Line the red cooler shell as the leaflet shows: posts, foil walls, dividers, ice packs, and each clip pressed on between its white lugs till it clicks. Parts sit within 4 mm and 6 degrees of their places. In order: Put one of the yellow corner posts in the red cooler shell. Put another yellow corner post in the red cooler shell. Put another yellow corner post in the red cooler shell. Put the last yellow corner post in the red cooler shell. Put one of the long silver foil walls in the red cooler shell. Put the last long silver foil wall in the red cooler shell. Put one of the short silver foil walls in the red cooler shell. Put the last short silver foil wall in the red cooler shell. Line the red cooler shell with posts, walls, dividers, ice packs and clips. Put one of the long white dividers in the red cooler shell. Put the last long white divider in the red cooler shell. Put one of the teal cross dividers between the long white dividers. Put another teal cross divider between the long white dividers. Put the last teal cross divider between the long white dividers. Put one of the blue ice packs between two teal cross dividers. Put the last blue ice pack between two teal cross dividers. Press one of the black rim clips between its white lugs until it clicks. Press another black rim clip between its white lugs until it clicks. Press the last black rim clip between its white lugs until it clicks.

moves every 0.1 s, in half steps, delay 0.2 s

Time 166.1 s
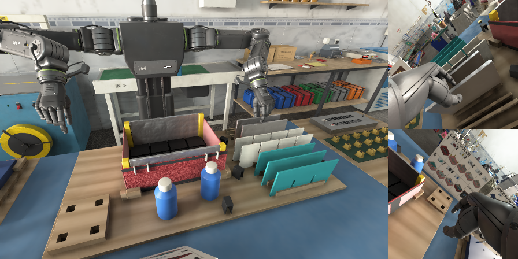C532 R412568364500600500528500404021t512516604i513563605m505537562r492534555l482533550e340520426 L565588417501600496468504595013t512479604i512442605m505464562r492466556l482467550e579527511

Lt500495500i501506500
Lt500496500i501506500
Lt500496500i501506500
Lt500496500i501506500
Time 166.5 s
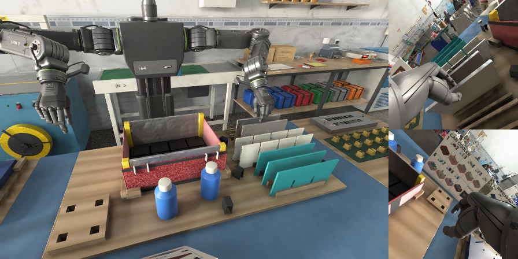C532 R412568364500600500528500404021t512516604i513563605m505537562r492534555l482533550e340520426 L565588417501600496468504595005t513474604i513449606m505464562r492466556l482467550e579527511

Lt500496500i501506499
L499496502t500499500i500504499
L498482504t501494498i501507497m500500499r500500499
L498462504t501489496i501511496m501500497r500500497l500500498
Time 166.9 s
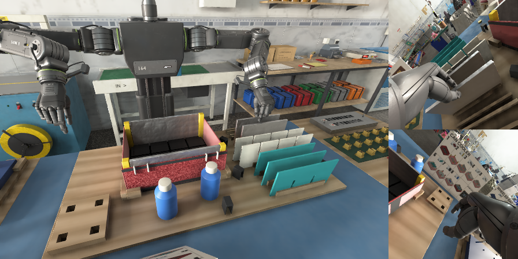C532 R412568364500600500528500404021t512516604i513563605m505537562r492534555l482533550e340520426 L565587417501600496468504595000t513472605i514454606m505464562r492466556l482467550e579527511

L499432502t501485494i502513494l501500498
L499406502t501486495m500500497
L499384502i503514494m500500497r500500498l501499498
L497372503r500500498
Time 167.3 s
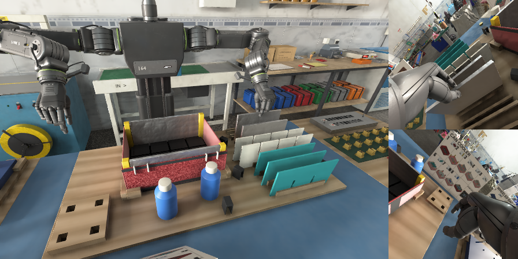C532 R412568364500600500528500404021t512516604i513563605m505537562r492534555l482533550e340520426 L565581417501600496468504595000t512470604i514455605m506464560r492466553l482467548e579527513

L491372501500500500500m500500497r500500498l500500498
L480382496500502500500
L465406490500510500500t505487496m500500497r500500498l500500498
L446434483498520499500
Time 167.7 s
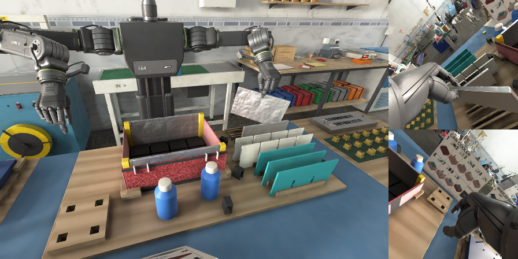C532 R412568364500600500528500404021t512516604i513563605m505537562r492534555l482533550e340520426 L565561417501600495468505595000t510469604i520457605m505464556r492466551l482466546e579525513

L421460477498532499500t507488496i496514494r500500498l500499498
L398478469498542499500t508488496m500499499r500499498e499462447
L382490465499546497500
L375496462499548497500
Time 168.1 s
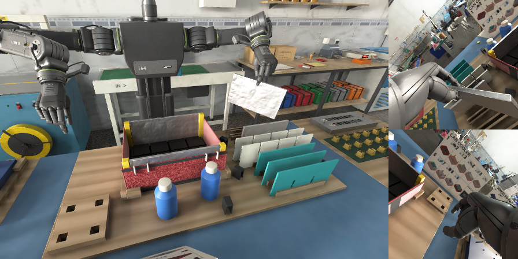C532 R412568364500600500528500404021t512516604i513563605m505537562r492534555l482533550e340520426 L555550413501600495480505598000t510468604i518456606m505464554r492466549l482466544e579521508

L371500460498550499500i501515494m500499499r500499499l500499499
L369500459498550499500
L369500459497550501500
L369500459497550501500t503487495i497516492r499499500e470462402
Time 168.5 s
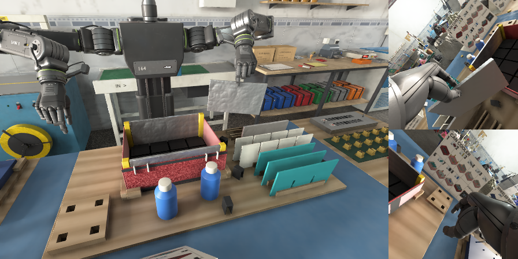C532 R412568364500600500528500404021t512516604i513563605m505537562r492534555l482533550e340520426 L538549407501600495503505600000t515470604i516455606m505463553r492465548l482465543e579514497

L369500459497550501500
L371500460498550499500
L371500460498548499500t505486495i497515493
L371500460497548501500e444480398
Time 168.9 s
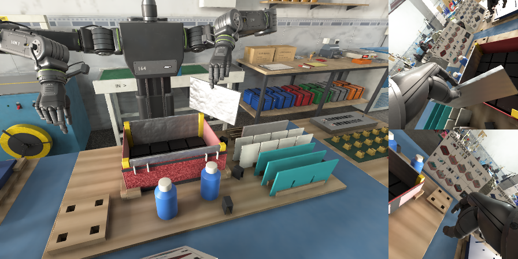C532 R412568364500600500528500404021t512516604i513563605m505537562r492534555l482533550e340520426 L514549399500600494534506594000t514470604i519456606m505462553r491464547l482465543e575508481

L369500459496548500500
L369500459496550500500
L369500459496550500500i499514494
L371500460497550501500
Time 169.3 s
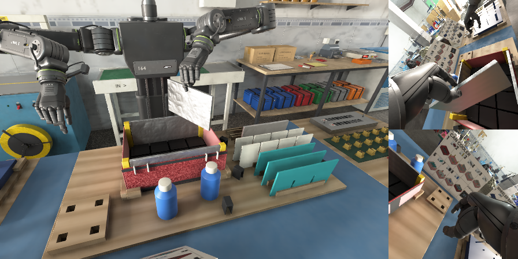C532 R412568364500600500528500404021t512516604i513563605m505537562r492534555l482533550e340520426 L494549392499600493558506581000t515471604i518456606m505462553r491464547l482465543e566504464

L371498460497548501500e411514408
L371500460497548501500i496515493e403518411
L373500461496548500500
L378500461496548500500
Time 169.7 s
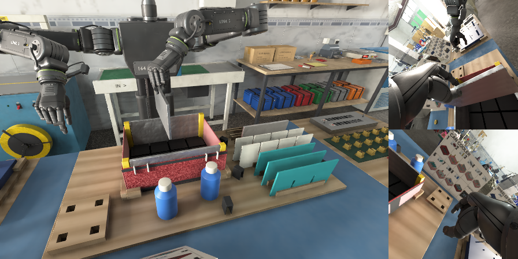C532 R411568364500600500528500404021t512516604i513563605m505537562r492534555l482533550e340520427 L473549385498600493579506562000t516470604i521456606m505462553r491464547l482465543e554505448

L392500467496542500500i500514494
L410502472497534501500
L438508482497524501500t500486495
L465516491i498515493
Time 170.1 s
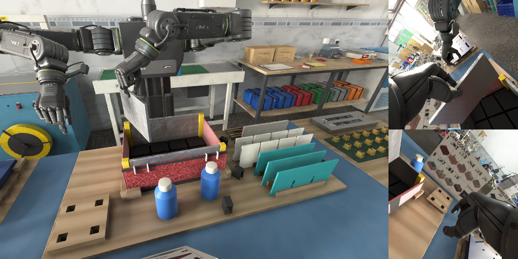C532 R411568364500600500528500404021t512516604i513563605m505537562r492534555l482533550e340520427 L455549378497600493591506542000t518471604i516455606m505462553r491464547l482465543e537509435

L485512496497506501500
L496508500
Lt503486495i501513495
L501500503
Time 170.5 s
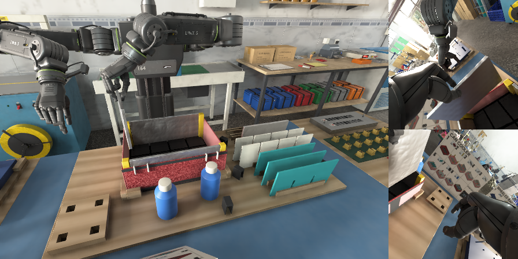C532 R411568364500600500528500404021t512516604i513563605m505537562r492534555l482533550e340520427 L447551376496600493595506532000t516471604i514455606m505462553r491464547l482465543e529513431

hold
hold
Lt500487495
hold
